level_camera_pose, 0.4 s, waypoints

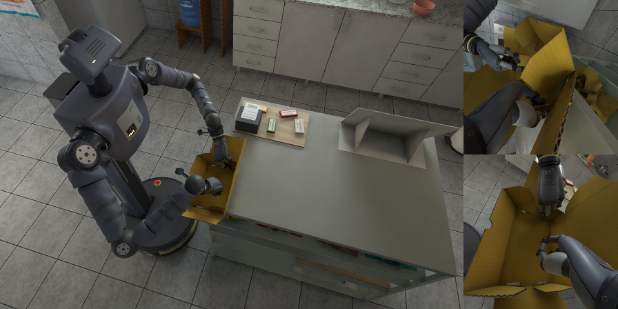R -88 1072 521, -9 99 -13, 63 16 76, 0, tips 33 78 95, 28 107 122, 6 40 64, -10 38 59, -22 37 54. L -4 1099 695, 59 79 -17, 27 0 96, 0, tips 14 -41 124, 24 -52 125, 7 -54 123, -10 -43 56, -22 -42 51. Base. Camera 2002, 1 83 56, 100 -1 0
R478768380491599487563516576000t500500500i500500500m500500500r500500500l500500500 L499775424559579483527500596000t500500500i500500500m500500500r500500500l500500500 B500500500

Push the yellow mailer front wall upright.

R463759392490597478547524585000t500501500i501503499 L499776424558580484527500596000t510470484i495516492m498511494
